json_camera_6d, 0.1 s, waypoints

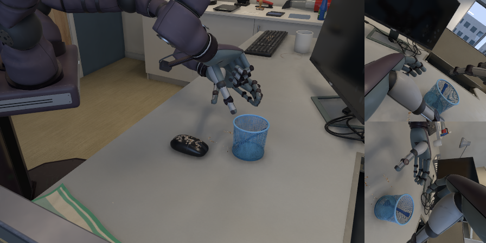R 143 -59 783, 55 81 21, 42 -48 77, 82, tips 15 -24 137, 15 109 141, 7 35 80, -9 32 70, -22 31 63. L 152 -64 903, 13 79 -61, -99 7 -12, 112, tips 15 21 139, 21 -105 141, 4 -106 141, -13 -106 136, -28 -108 120. Camera 510, 0 -86 -50
{"right": {"position": [0.143, -0.059, 0.783], "rotation": [-0.722, 0.332, 0.607, 0.424, -0.481, 0.768], "gripper": 0.082, "thumb": [0.015, -0.024, 0.137], "index": [0.015, 0.109, 0.141], "middle": [0.007, 0.035, 0.080], "ring": [-0.009, 0.032, 0.070], "little": [-0.022, 0.031, 0.063]}, "left": {"position": [0.152, -0.064, 0.903], "rotation": [0.047, -0.615, -0.787, -0.991, 0.072, -0.116], "gripper": 0.112, "thumb": [0.015, 0.021, 0.139], "index": [0.021, -0.105, 0.141], "middle": [0.004, -0.106, 0.141], "ring": [-0.013, -0.106, 0.136], "little": [-0.028, -0.108, 0.120]}}

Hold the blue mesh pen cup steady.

{"right": {"position": [0.151, -0.050, 0.784], "rotation": [-0.722, 0.329, 0.609, 0.425, -0.483, 0.765], "gripper": 0.056, "thumb": [0.015, -0.004, 0.140], "index": [0.015, 0.094, 0.141], "middle": [0.007, 0.035, 0.079], "ring": [-0.009, 0.032, 0.070], "little": [-0.022, 0.031, 0.062]}, "left": {"position": [0.162, -0.026, 0.879], "rotation": [0.045, -0.613, -0.788, -0.991, 0.073, -0.113], "gripper": 0.103, "thumb": [0.015, 0.013, 0.140], "index": [0.021, -0.102, 0.141], "middle": [0.004, -0.102, 0.141], "ring": [-0.013, -0.101, 0.136], "little": [-0.028, -0.104, 0.121]}}
